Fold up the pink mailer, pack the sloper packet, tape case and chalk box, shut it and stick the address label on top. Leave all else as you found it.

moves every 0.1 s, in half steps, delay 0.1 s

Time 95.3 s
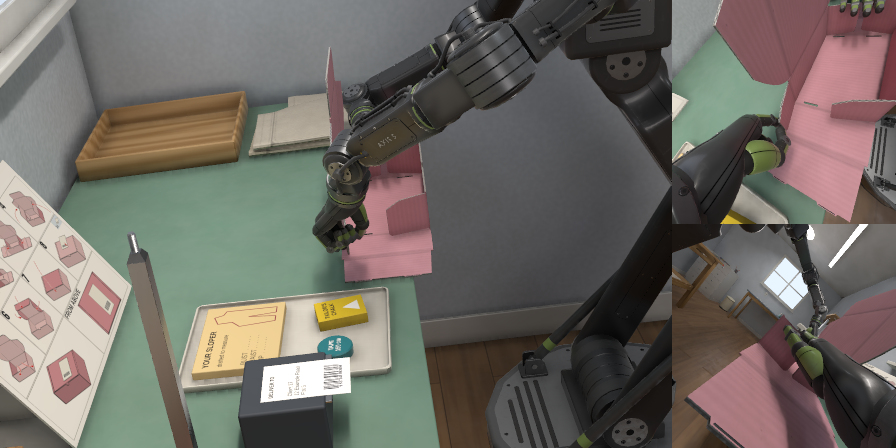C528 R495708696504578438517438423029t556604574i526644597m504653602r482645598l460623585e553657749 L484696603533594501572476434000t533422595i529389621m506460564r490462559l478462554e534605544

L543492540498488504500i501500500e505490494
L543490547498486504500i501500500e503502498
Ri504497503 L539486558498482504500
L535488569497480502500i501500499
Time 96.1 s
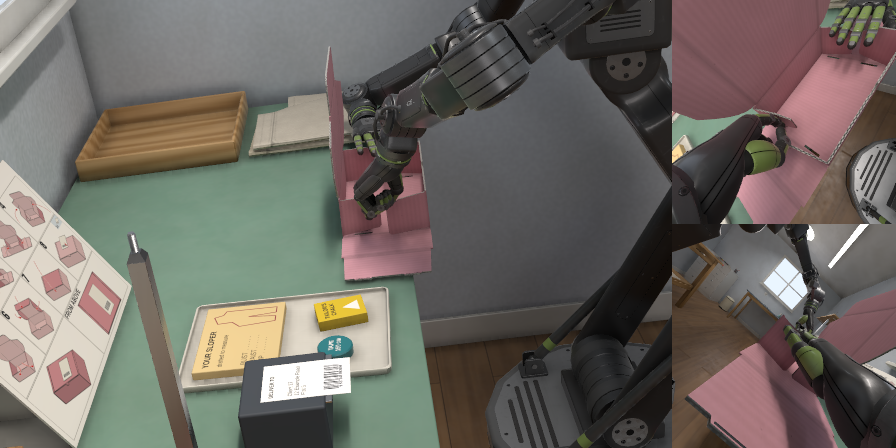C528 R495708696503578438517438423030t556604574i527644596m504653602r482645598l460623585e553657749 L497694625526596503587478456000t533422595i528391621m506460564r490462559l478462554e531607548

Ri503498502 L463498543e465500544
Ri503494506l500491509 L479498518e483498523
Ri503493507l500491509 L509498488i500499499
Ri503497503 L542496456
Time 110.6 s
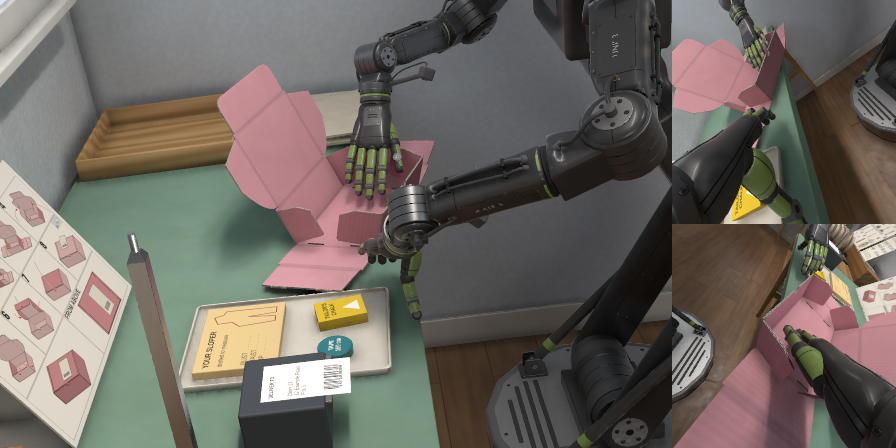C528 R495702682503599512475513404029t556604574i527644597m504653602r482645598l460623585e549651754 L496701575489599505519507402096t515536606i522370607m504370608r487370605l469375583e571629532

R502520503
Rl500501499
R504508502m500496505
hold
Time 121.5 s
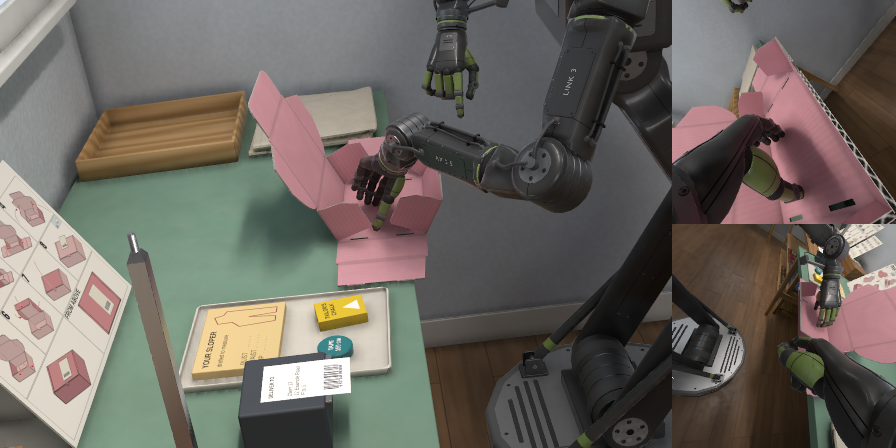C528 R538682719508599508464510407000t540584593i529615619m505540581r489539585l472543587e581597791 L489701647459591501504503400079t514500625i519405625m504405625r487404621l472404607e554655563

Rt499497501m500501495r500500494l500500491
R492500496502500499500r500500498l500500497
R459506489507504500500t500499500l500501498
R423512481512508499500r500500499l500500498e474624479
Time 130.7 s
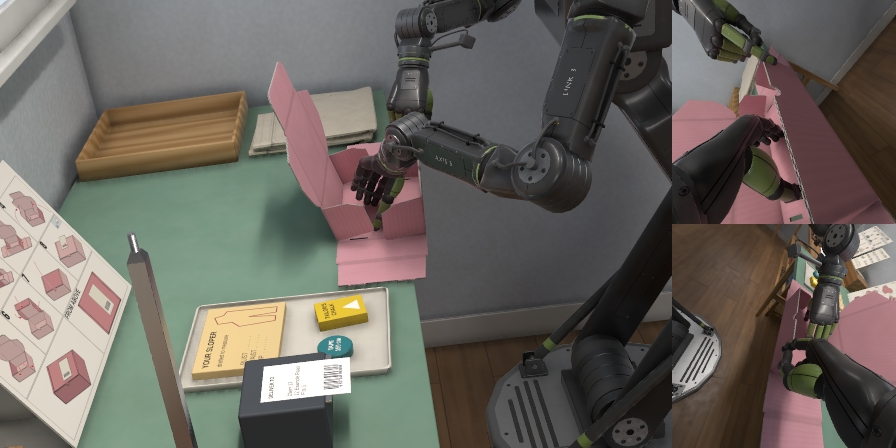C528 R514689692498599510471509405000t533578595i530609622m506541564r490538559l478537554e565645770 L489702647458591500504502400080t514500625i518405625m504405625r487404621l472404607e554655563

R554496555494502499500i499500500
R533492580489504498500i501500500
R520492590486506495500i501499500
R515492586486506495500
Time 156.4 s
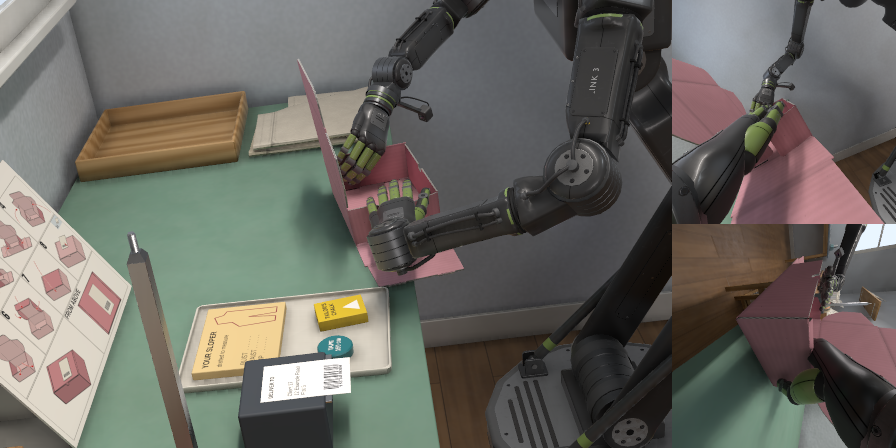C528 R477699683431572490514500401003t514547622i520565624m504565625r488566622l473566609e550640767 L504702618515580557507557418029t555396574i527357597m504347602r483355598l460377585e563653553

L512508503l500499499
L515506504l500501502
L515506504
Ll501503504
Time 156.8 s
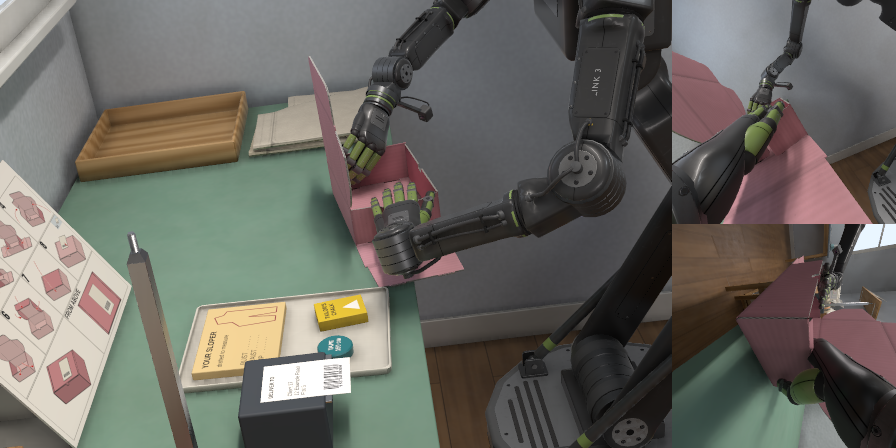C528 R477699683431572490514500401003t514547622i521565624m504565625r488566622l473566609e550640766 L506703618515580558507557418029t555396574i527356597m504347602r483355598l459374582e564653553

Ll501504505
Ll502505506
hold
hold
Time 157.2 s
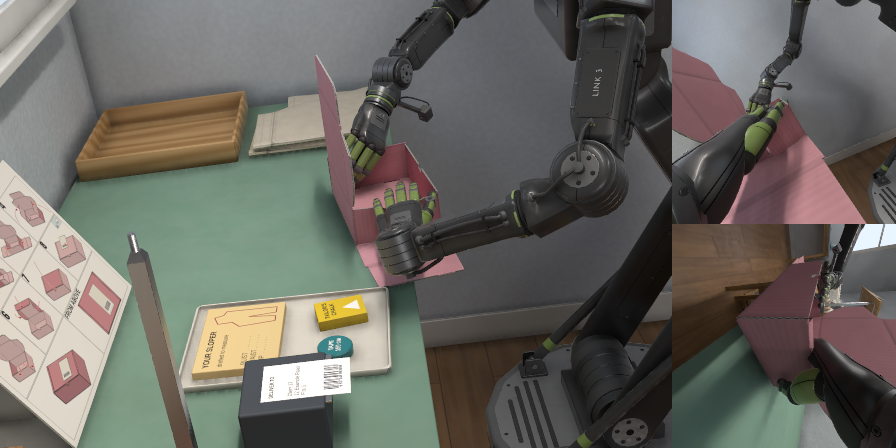C528 R477699683431572490514500401003t514547622i520565624m504565625r488566622l473566609e550640766 L506703618515580558507558419029t555396574i527356597m504347602r483355598l460376584e565653553

R505524504t505530483i500489497m501490496l499499500 Ll501504504
R505532504t504524487i500492498m501491497
R505534504t505521489i500495498m500493497r500496499 L503504500
Rt505519491i500496499m500494498r500497499 Ll501503504
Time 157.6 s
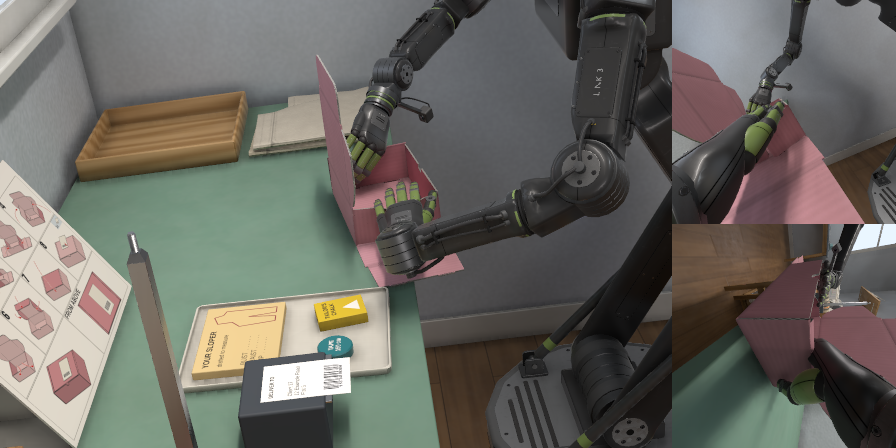C528 R477699682431572490514499401004t513546622i521564624m505565625r488566622l472566609e550640766 L506703618514580558507558418029t555396574i527356597m504347602r483355598l460378586e565653553

R505534506t504517492i500497499m500495498l501500500 Ll501504504
Rt504516493i500498499 Ll501503504
Rt504515494i500499500m500496499
Rt504514494r500498499l500499500 L501504502498500497500l500502503
hold
Rt504513495
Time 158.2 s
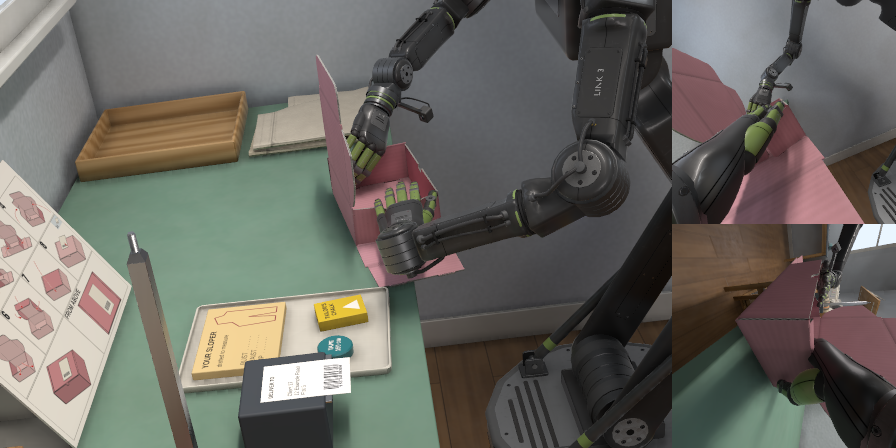C528 R477699682431572490514499401005t513545622i521565624m504565625r487566621l473566609e550640766 L506703618514580558507558419029t555396574i527356597m504347602r483355598l460377585e565653553

Ri500499500 Ll501502503
R504536505r501499500
R504542505 Ll501503504
R505544506t504513495 Ll501506506
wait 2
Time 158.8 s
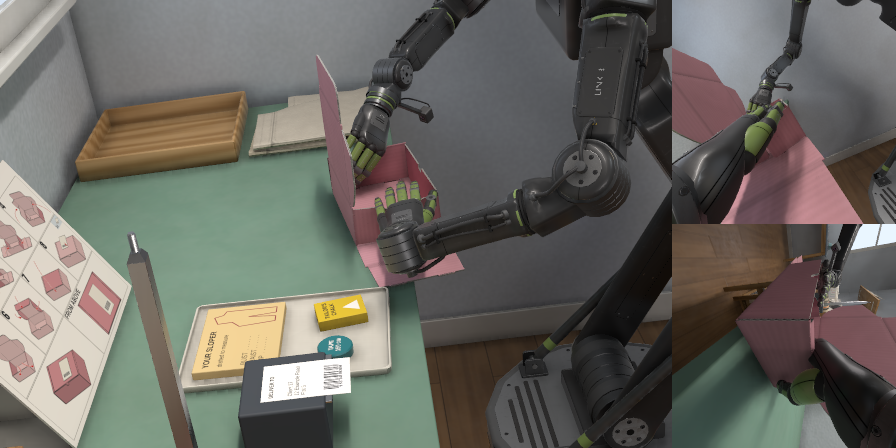C528 R477699682432572490513498401005t512545623i521565624m504565625r488566621l473566609e550640766 L507703618514580558507558419029t555396574i527356597m504347602r483355598l460377585e565653553

Ll500502501
Ll500501501
Rt503509497m500498500
R503538508t501503499m500499500
R503532508t500499500i500501500m500501500r500501500l500501500
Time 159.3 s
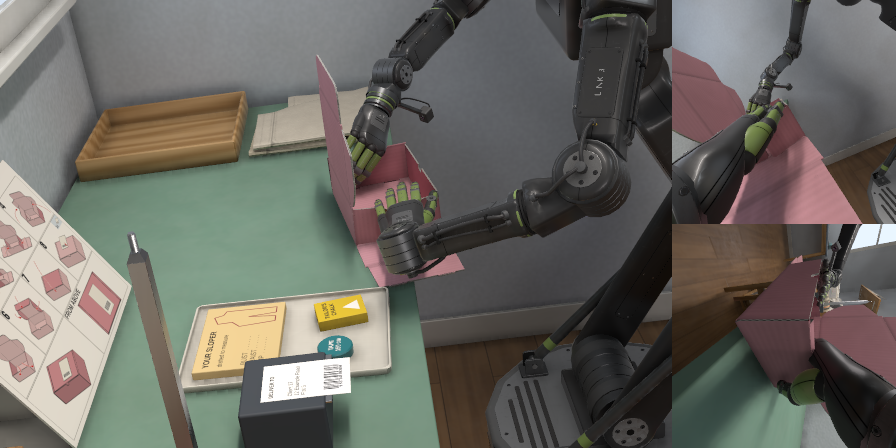C528 R477700682432573490513499401006t512544623i521565624m504565625r488566621l473566609e550640766 L507703618515580558507557418029t555396574i527356597m504347602r483355598l460377585e565653553

R503528508
R503524508i500501500
R502520509i500499500r500499500l500498500 Ll500503504
R502516509i500496500m500498500r500495500
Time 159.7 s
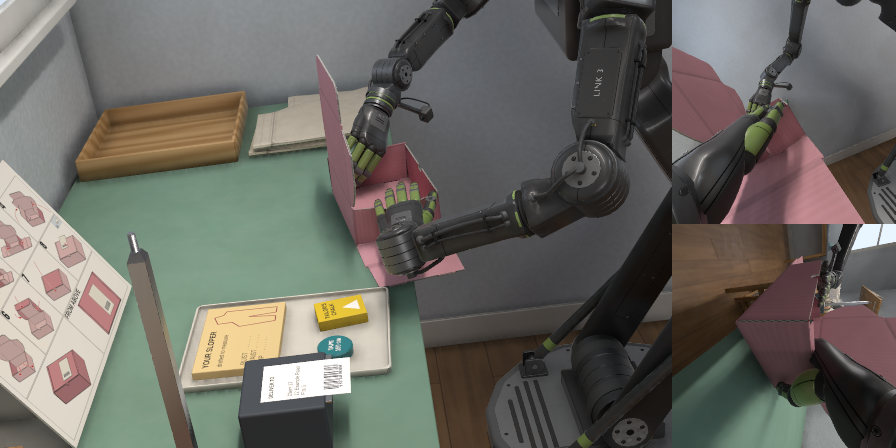C528 R477700682433573490514499401009t511542623i521566624m504566625r488567621l473567609e550640766 L506703618515580558507557418029t555396574i527356597m504347602r483355598l461377585e565653553

R502512509i500493500m500497500
R502512509t501502499i500493500r500496500l500499500
R502512509i500493499m500497500r500496499
Rt501503499i500493498
Ri500492498m500497499 Ll499503503
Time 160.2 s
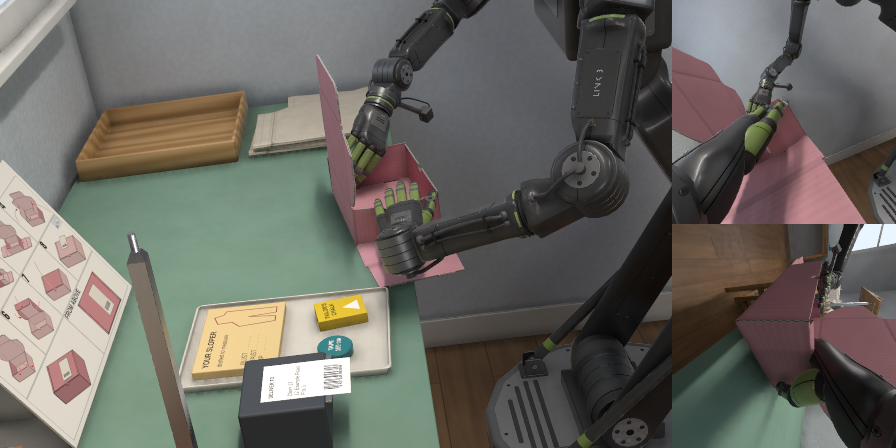C528 R477699682432572490514499401006t512541623i521562625m504564626r488563622l473565609e550640766 L506703618514580558507558419029t555396574i527356597m504347602r483355598l461377585e565653553

Rt500504499i499492498r500496499
Ri499492498 L503500500
Rt500505498i499491497 L498488501
Rt500506498 L494474502494498499500
Ri500491497 L489464508484490502500l500502502
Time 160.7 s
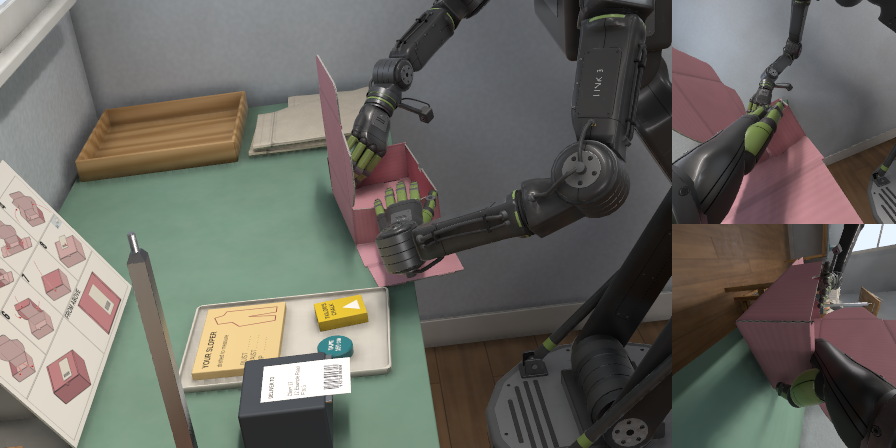C528 R477699682432572490514499401006t512541624i521561625m504563625r488562622l473565609e550640766 L506702618515580558507557418029t555396574i527356597m504347602r483355598l460378586e565653553

Rt501508498i500491497m500500499 L488462514474480505500l500499499
L489462518470476507500l500498498
Rt501509497i499491496r501498499 L489462518470476507500l500497497e502460463
Ri499490496m500501501 L486464518470478507500
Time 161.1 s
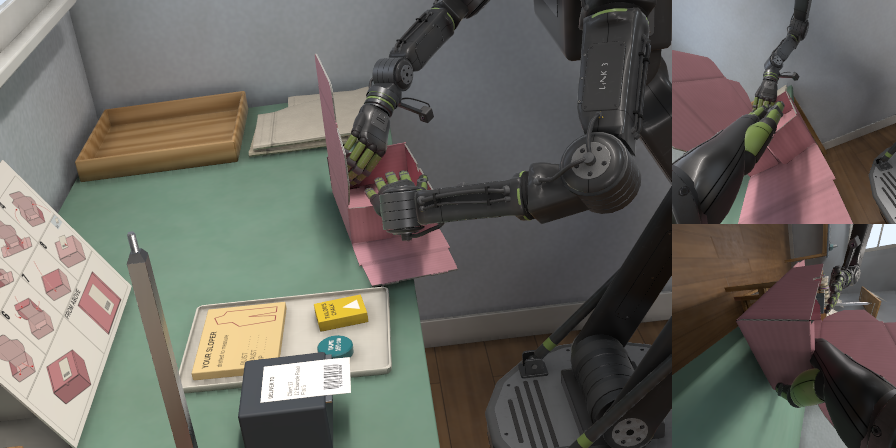C528 R477699682431572490514499401006t512540624i521560625m504562624r488561621l473565609e550640766 L503695620507589544516543411029t555396574i527356597m504347602r483355598l460379587e568648546

Rt500510496 L486464518470478507500
Rm500500501 L487464520472478506500
Rt500511496i499489496m500498500r500499499 L489466518475480507500
L494478512485486504500
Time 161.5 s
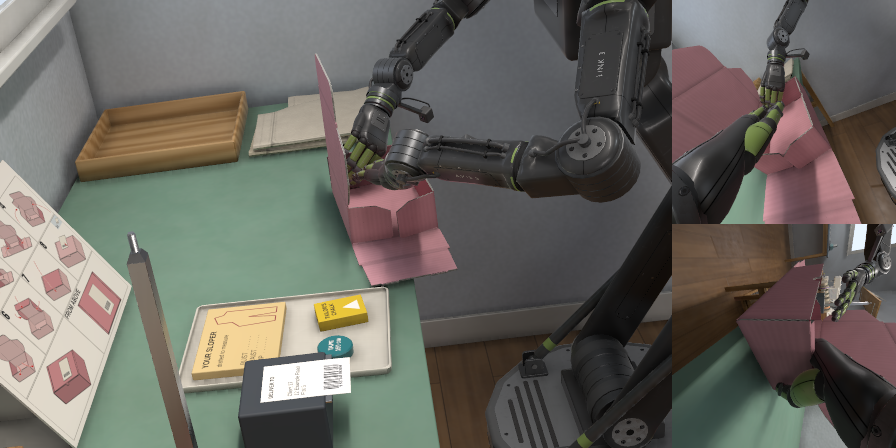C528 R477699682431572490514499401006t512540624i521560624m504563625r488561621l473565609e550640766 L500689622497597523530523407029t555396574i527356597m504347602r483355598l460377585e565640541

Rt500512496r500499500
L501500502
Rt501513495i500488495
Rt501510495i501491496m500502500r499502500l500503500
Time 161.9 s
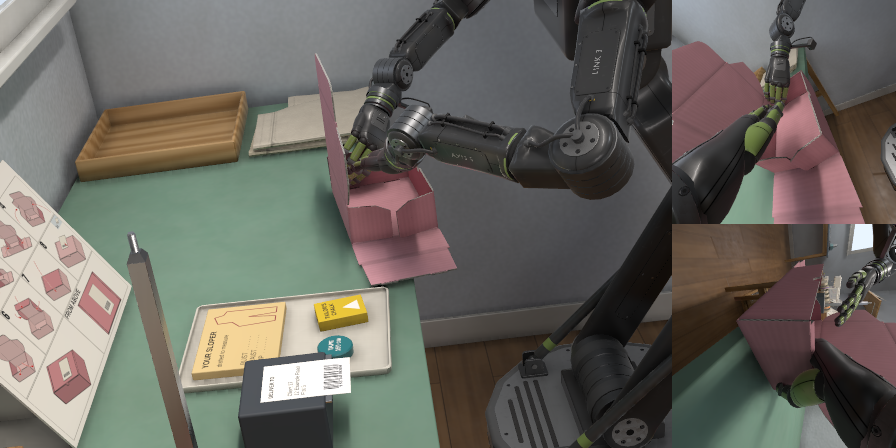C528 R477699682432572490514499401005t512541624i520560624m504562625r488561621l473565609e550640766 L499686623494599516535517408029t555396574i527356597m504347602r483355598l460377585e563639541

R501512504r499503500
R501512502m500502500r499504500
Ri499492496r500502500
hold
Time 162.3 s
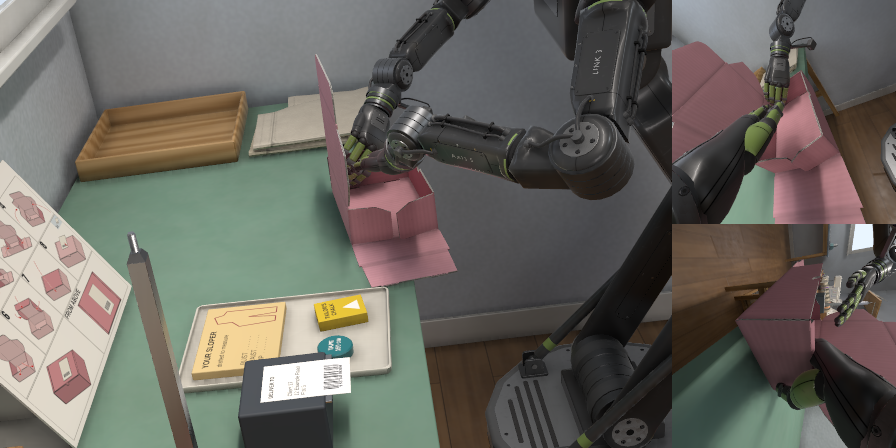C528 R477699682431572490514500401006t512540623i522559624m504564625r487564621l473567609e550641766 L499686624494598516535517408029t555396574i527356597m504347602r483355598l460377585e563639541

L500498500
R502514506i500493497
R502518506
R502522506
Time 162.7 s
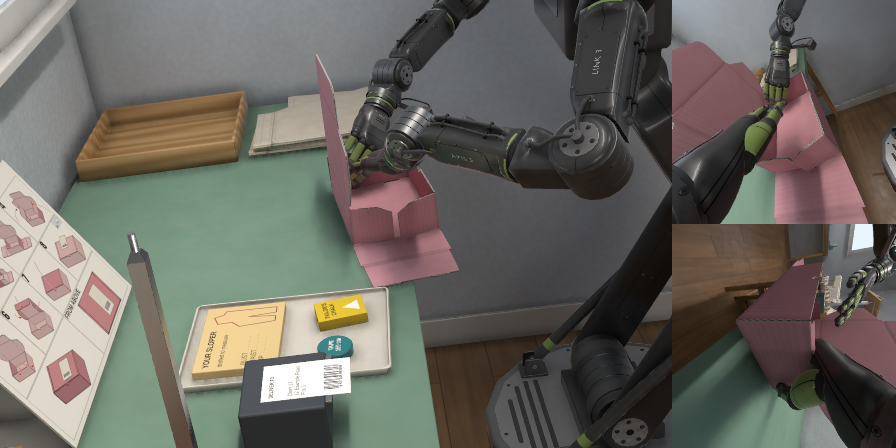C528 R477700682432572490514499401006t512540623i521560623m504564625r488565621l473567609e550641766 L499686624494598516535517408029t555396574i527356597m504347602r483355598l460377585e563639541

R504528505t500510496i499493498
R504530505i499494498
R502530506t501510496
R502530506
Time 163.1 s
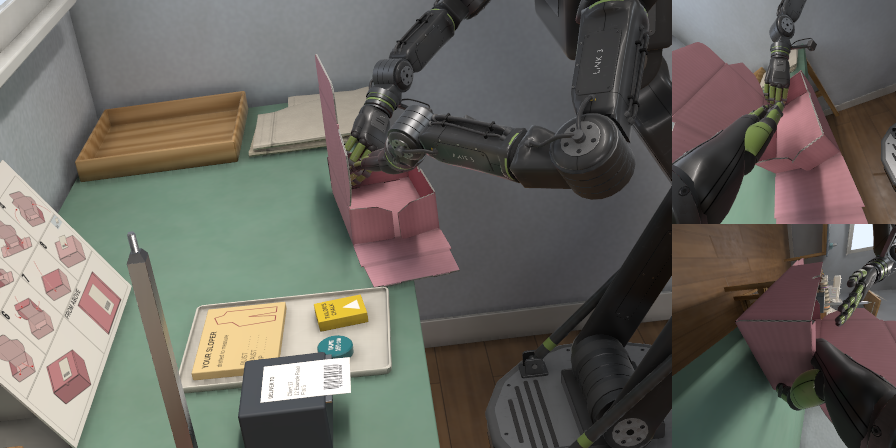C528 R477700682432572490513499401007t511540623i521559623m504564625r488565621l473567609e550641766 L499686623494598516535517408029t555396574i527356597m504347602r483355598l460377585e563639541

Rt501510497
Ri500495499
Rt502510497i500496499
hold
hold
Ri500497499
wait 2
Ri500497499
Rt503510497i500498499
hold
Ri500498500
hold
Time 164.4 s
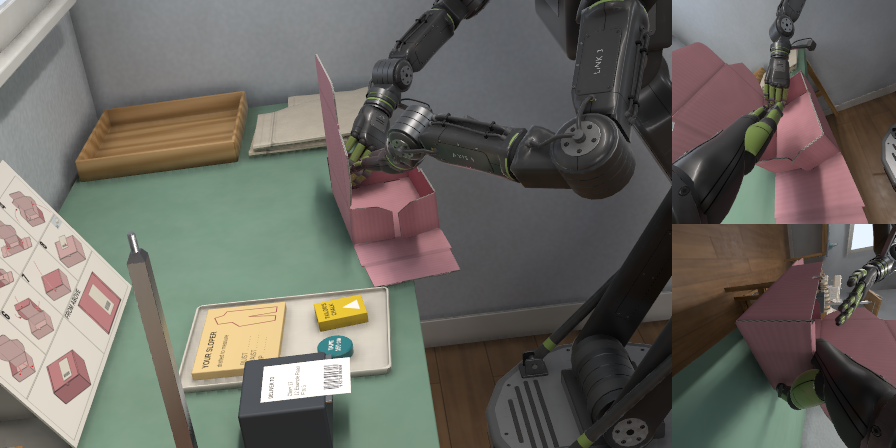C528 R477700682432573490513499401007t511540623i521560624m504564625r488565621l473567609e550641766 L500686623494598516535517408029t555396574i527356597m504347602r483355598l460377585e563639541

Rt503509498i500498500
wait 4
Rt503508497
Ri500499499
hold
hold
hold
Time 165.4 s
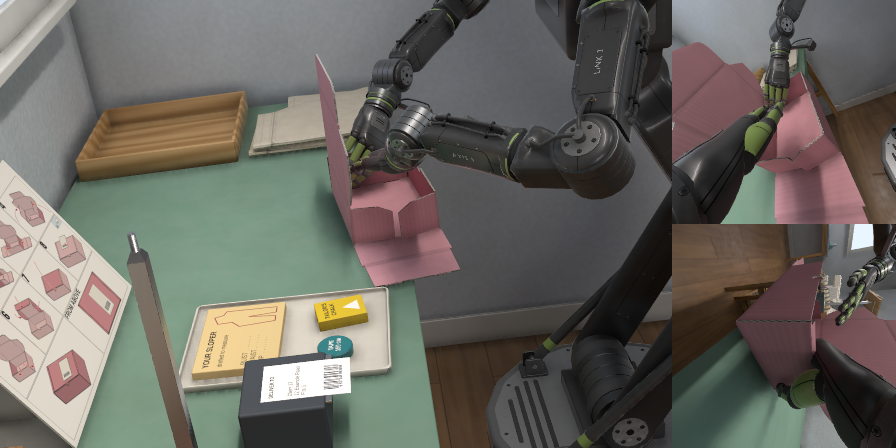C528 R477700682432573490513499401007t512540623i521561624m504564625r488565621l473567609e550641766 L500686623494598516535517408029t555396574i527356597m504347602r483355598l460377585e563639541

hold
Rt503507498
hold
hold
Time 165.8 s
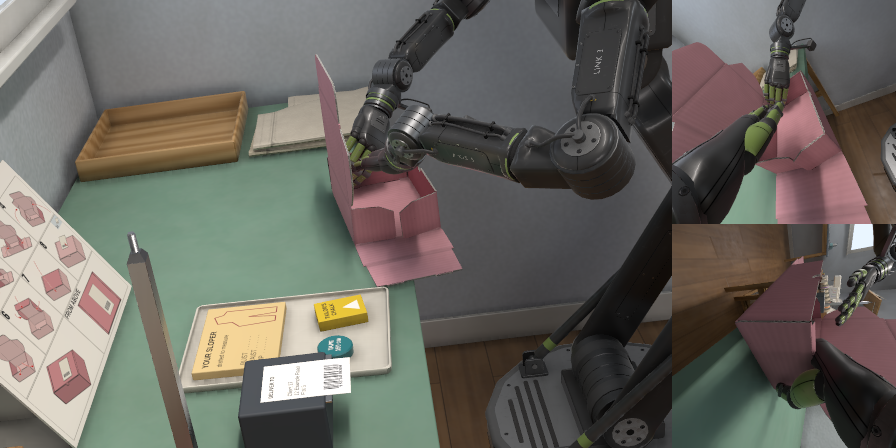C528 R477700682432573490514499401007t512540623i521562624m504564625r488565621l473567609e550641766 L499686623494598516535517408029t555396574i527356597m504347602r483355598l460377585e563639541

hold
hold
Rt503506498i500497500
hold
hold
hold
hold
hold
hold
hold
hold
Ri500498499
hold
hold
Rt503506499
hold
hold
hold
Rt502505498
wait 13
Ri500499499
hold
hold
Rt501506498
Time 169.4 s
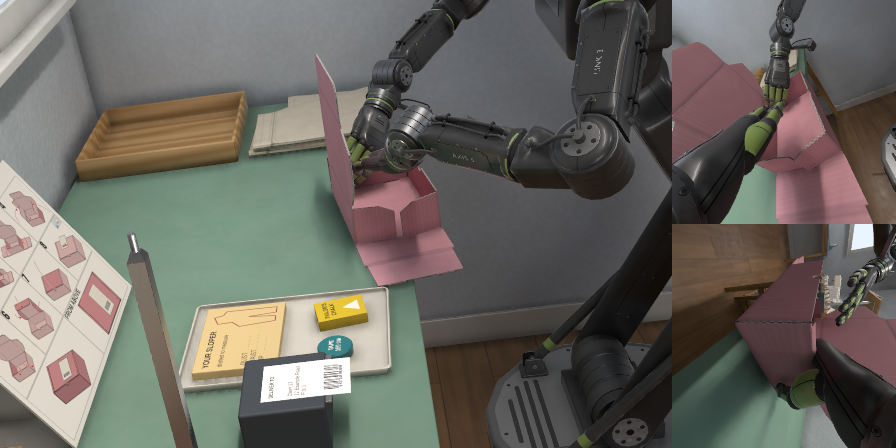C528 R477700682432573490514499401008t512539623i521561623m504564625r488565621l473567609e550641766 L499686623494598516535517408029t555396574i527356597m504347602r483355598l460377585e563639541

Ri500498500
Rt501507498i500496500m500498499r500498500l500498500
Rt502485500i501510501m500509500r500509500l500509500
Rt504480500i501513501m500510500r500510500
Rt504476501i501514501
Rt501489501i500506501
Rt500497501i500506502
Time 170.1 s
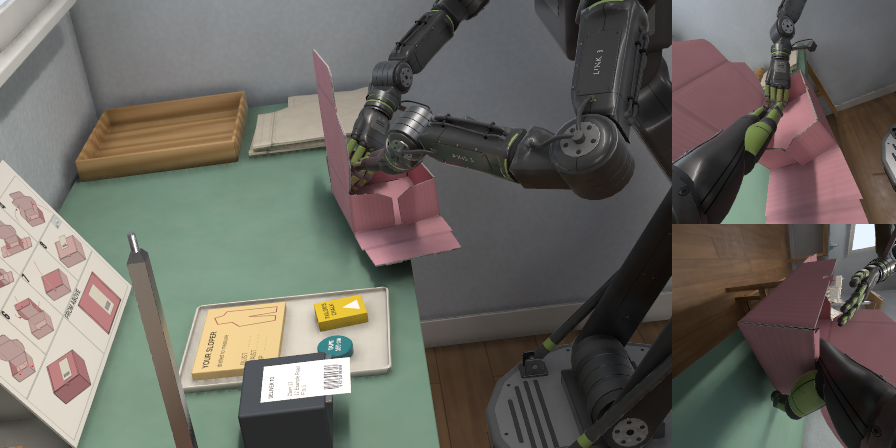C528 R477701681432573490514499401034t515522624i521569624m504573625r488574621l473576609e550641765 L499686623494598516535517408029t555396574i527356597m504347602r483355598l460377585e563639541

Ri500506501
Ri500506501
Rt500501500i500506501
Ri501506501
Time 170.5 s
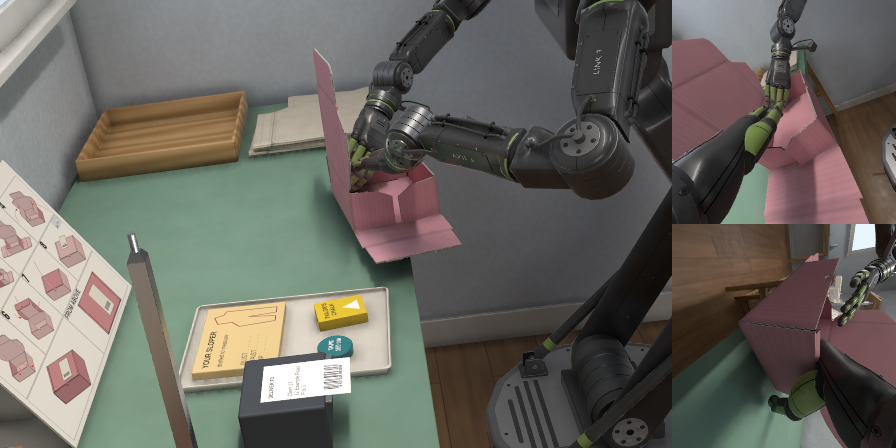C528 R477701682431572490514499401039t515519625i520572625m504574625r488574621l473576609e550641765 L499686623494598516535517408029t555396574i527356597m504347602r483355598l460377585e563639541

Ri501506501
R503526508i501506501
R503532508
R503534508i502506501
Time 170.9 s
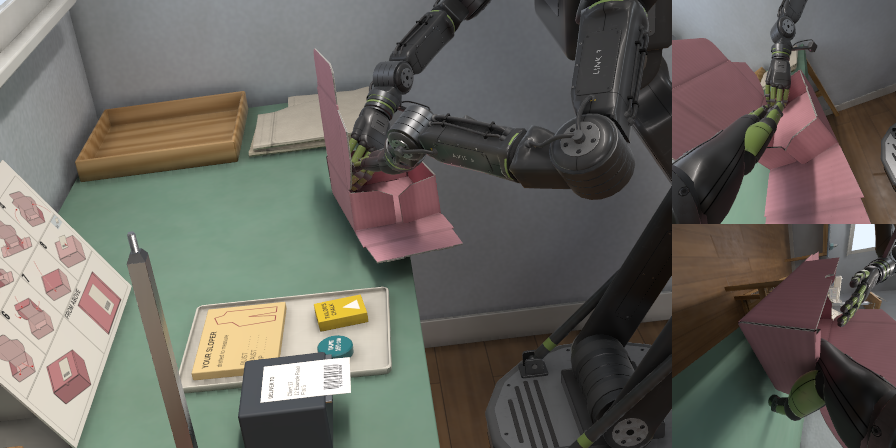C528 R477701682431572490514499401039t515519624i520573625m504574625r488574621l473576609e550641765 L499686623494598516535517408029t555396574i527356597m504347602r483355598l460377585e563639541

hold
hold
R503530510t500502500i502505501r500499500l500499500
R504518509t500505500i501497501m500496501r500496500l500495500
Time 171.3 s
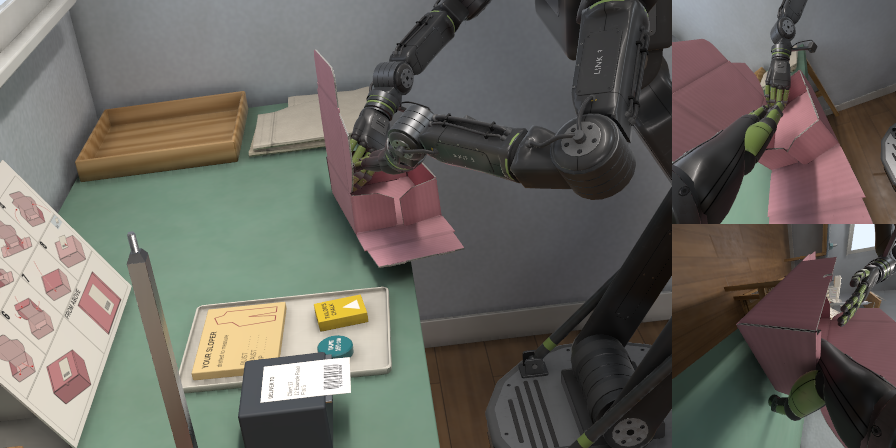C528 R477701681431572490514499401039t515519624i520573625m504574625r488574621l473576609e550641765 L500686623494598516535517408029t555396574i527356597m504347602r483355598l460377585e563639541

R506504508501496504500t500505500i501496500m500496500
R505492506t500505500i501494500m500495500r500496500l500495500 L500498503498500501500
R504484505t500504500i501493500m500494500r500496500l500495500 L501498502
R504484502t500504500i500494500r500496500l500495500
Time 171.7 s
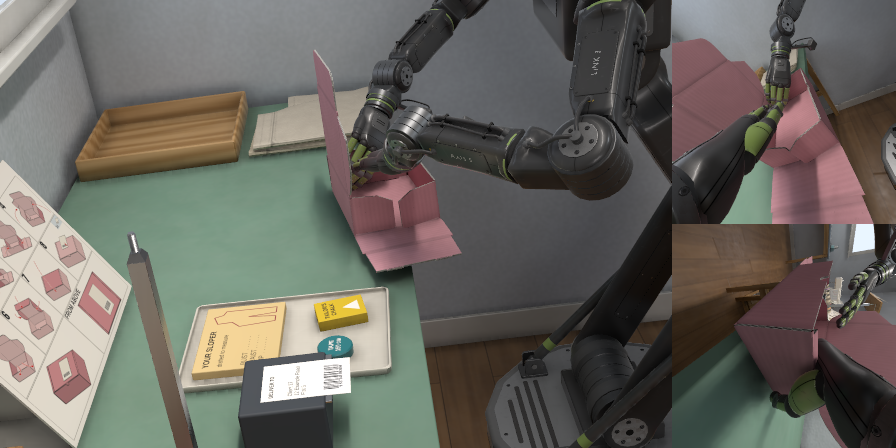C528 R477700682431572490515500401029t515525624i521569626m504569625r488570621l473571609e550640766 L499686624494599516535517408029t555396574i527356597m504347602r483355598l460377585e563639541

Rt499504500i500494500m500495500r500496500l500495500 L504500495503502500500
R503496500t499504500i500493500m500495500r500496500l500495500 L499508473510512503500
R500498500501500502500t500505500i500494500m500495500r500496500l500495500 L494518449518522504500
Rt500505500i500493500m500495500r500496500l500495500 L490522437521524504500
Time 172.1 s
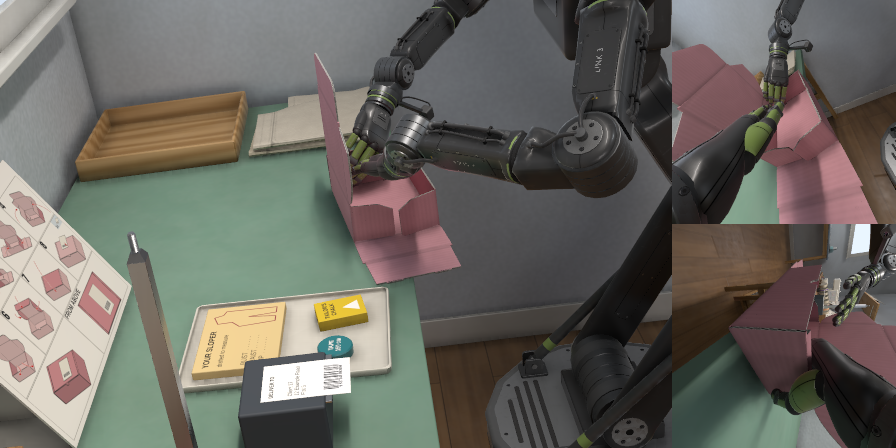C528 R478698682430571489515500401017t515529625i521561626m504562625r488565621l473564609e551640767 L499688620494598521529522407029t555396574i527356597m504347602r483355598l460377585e564639540

Rt500505500i500493500m500494500r500496500l500495500 L490522434522526503500
Rt500500499i500493500m500494500r500496500l500495500 L493522435521524504500
Rt500498500m500494500r500496500l500495500 L495526431516518505500
R505498506500504500500i500498499m500494500r500496500l500495500 L498532421510510503500
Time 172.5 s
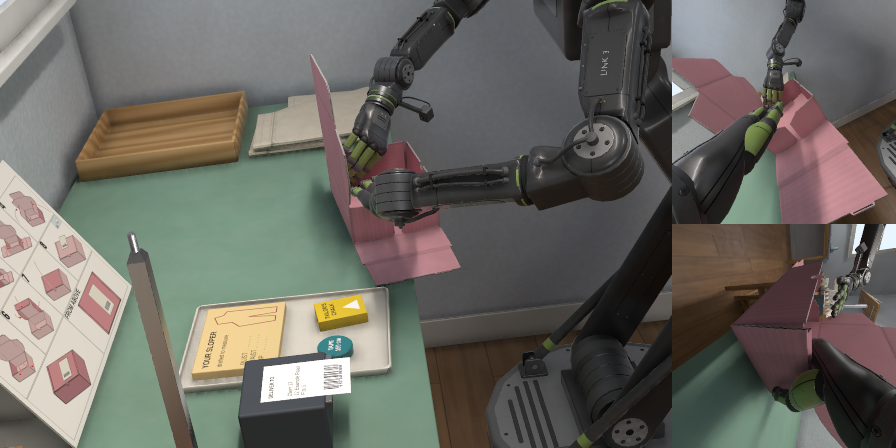C528 R478698682430571489515500401009t515531625i521555627m504556626r488560621l473558609e551640767 L497692607495592538512538408029t555396574i527356597m504347602r483355598l460377585e567640540

R508498514500508500500t501512497i499493497m501498498r500488500l500492500 L502534420
R512498519500512500500t503530489i498486494m501495497l500494500 L504522449
R513498520500514500500t506543478i498478490m501492494r500492500 L504508482497502500500
R513498520498514501500t506544475i498476488m501490494r501493497l501497499
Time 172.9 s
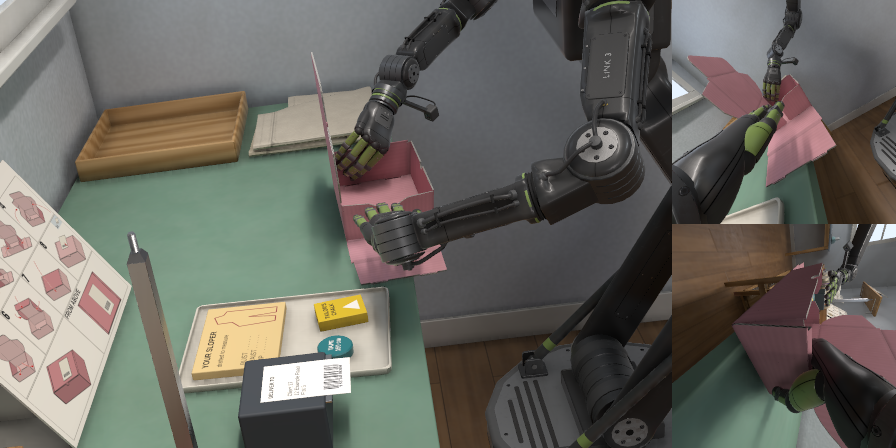C528 R479698685430571494509500400004t515534624i520553626m504553625r487552623l472551610e554642768 L496698593496591541509542409029t555396574i527356597m504347602r483355598l460377585e568641541

R512498519498512501500t505542476i499473486m501489494r502492496l501497499
R507498512500508500500i498472485r502491496
Rr502493496
R503500500m499489494
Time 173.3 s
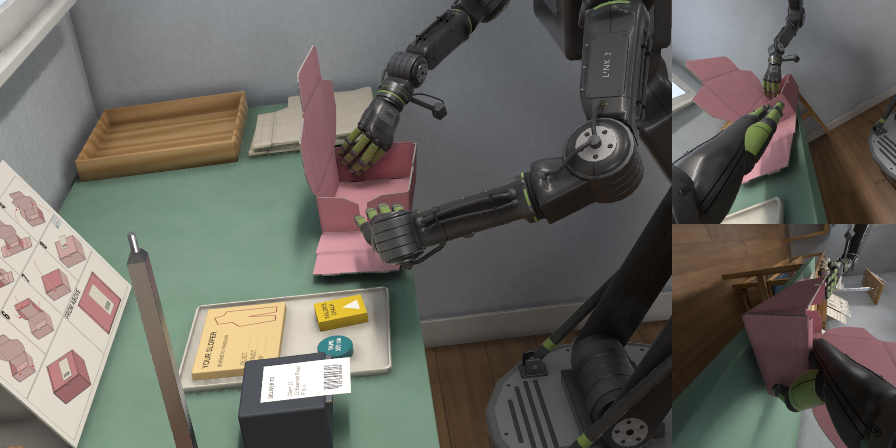C528 R481698688430571499501500400002t517535624i521553626m506552624r487550622l472549609e560645768 L497698593496591541508541409029t555396574i527356597m504347602r483355598l460377585e567641541

hold
hold
R503500498498494501500
R502500496498490501500t503542476i497473486m499490495r500495497l502498499
R502500496498486501500
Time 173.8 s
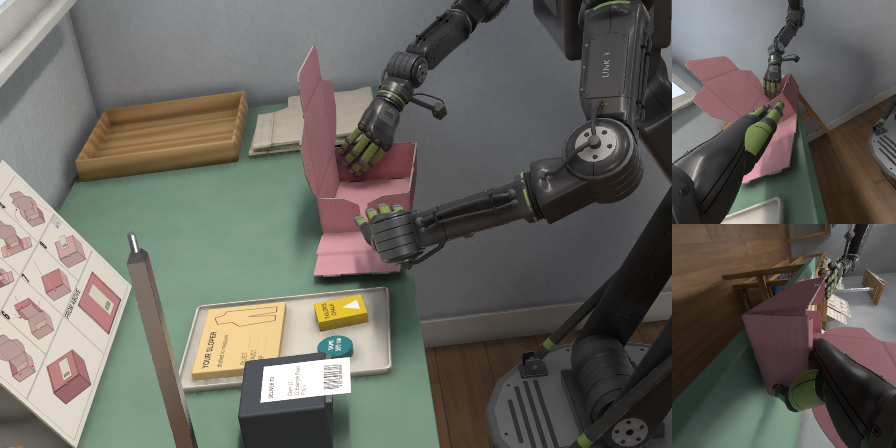C528 R481698688430571498503500400002t517535624i521553626m505552624r488550622l472549609e560644768 L496698593496591540508541409029t555396574i527356597m504347602r483355598l460377585e567641541

R502500496500484500500
R500500497501486502500
R502500499500488503500
hold
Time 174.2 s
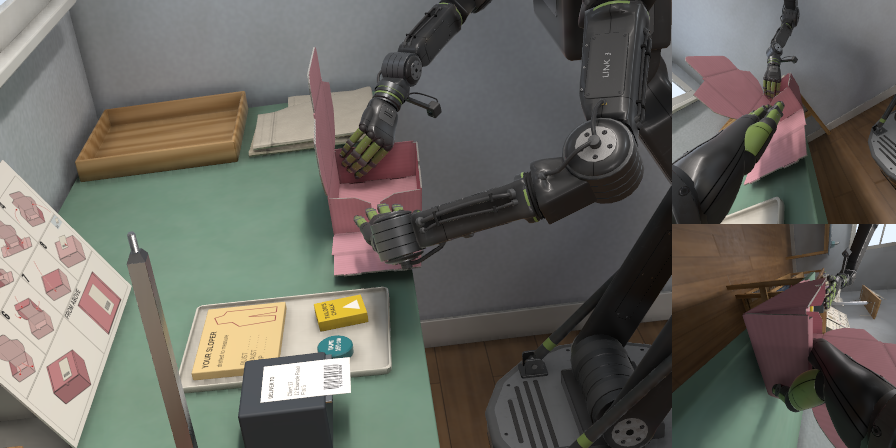C528 R481698686430571491513501401002t517535624i521553626m503552624r487550621l473549609e554639770 L496698593496591540508541409029t555396574i527356597m504347602r483355598l460377585e567641541

R501500502
hold
Rt502541476i497472485m502491495r501494497l501500500
Rt500532485i498478490m502493496r501496498
Rt500512496i499492497m501498499r501499499l500499500
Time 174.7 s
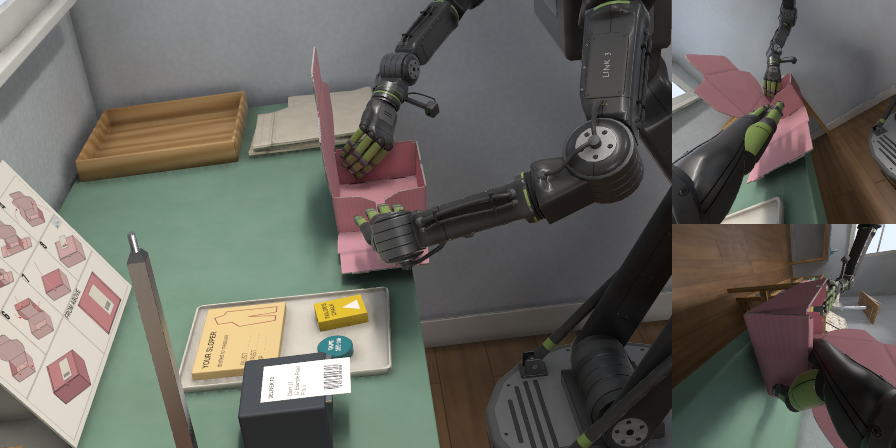C528 R481698686430571489516500401002t517535624i521554626m503552625r487550621l473549609e553637771 L496698593496591540508541409029t555396574i527356597m504347602r483355598l460377585e567641541

Rt500499500i501501500m499501500r500501500l500501500
Rt500497500i501503500m499503500r500503500l500502500
Rt500496500i501505500m499505500r500505500l500504500
Rt499485500i500518499m499514500r500519500l500525500
Rt499482500i500521499m501519500r501516500l500523500
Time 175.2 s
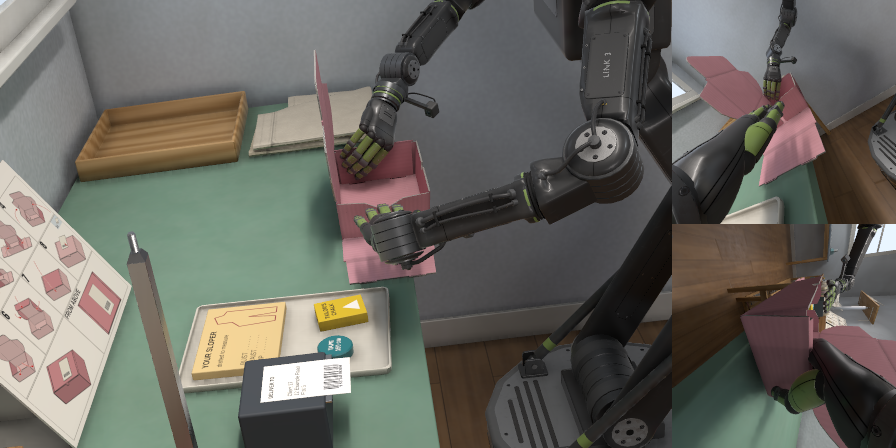C528 R481698686430571489516500401010t517531624i521557627m502555625r487553621l473551609e553637770 L496698593496591540508541409029t555396574i527356597m504347602r483355598l460377585e567641541

Rt499489500i499519496m501514500r501510500l500516500
Rt499499500i499511496m502507500r500507500l500507499
Rt499504500
Ri500501499l500502500
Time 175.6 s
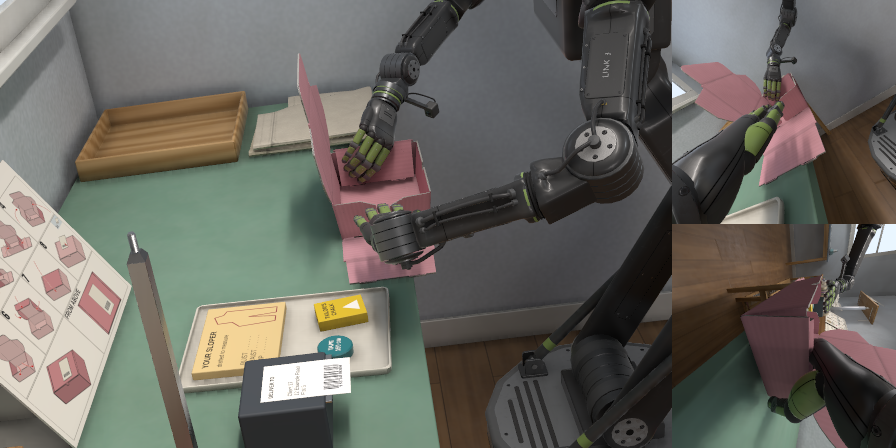C528 R481698686430571489516500401044t516517624i521580623m503573625r488569622l472573609e553637771 L496698593496591540508541409029t555396574i527356597m504347602r483355598l460377585e567641541

Ri500494502
Ri500492503
Ri500492503m501499501
Ri500493501m500499500
